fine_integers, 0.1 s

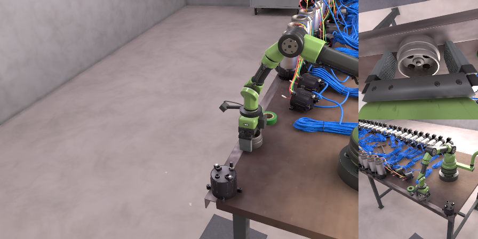R 358 -27 18, 0 0 -100, 0 -100 0, 94. Camera 85 830 702, 45 -71 -55, -88 -47 -12
35754,-2652,1776,-31415,-3,1,9400

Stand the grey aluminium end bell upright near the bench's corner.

35757,-2654,1799,-31416,-10,-2,6000
